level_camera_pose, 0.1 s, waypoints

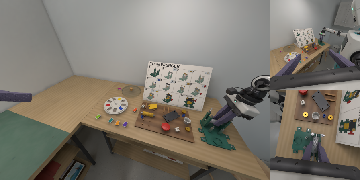R 448 431 304, -19 98 6, 29 0 96, 23. L -278 147 134, 86 38 35, 46 -25 -85, 128. Base. Camera 489, 0 58 81, 100 0 0
R612608326481598506529500596023 L431537283586538535546475415128 B500500500

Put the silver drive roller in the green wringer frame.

R612610326481598506529500596033
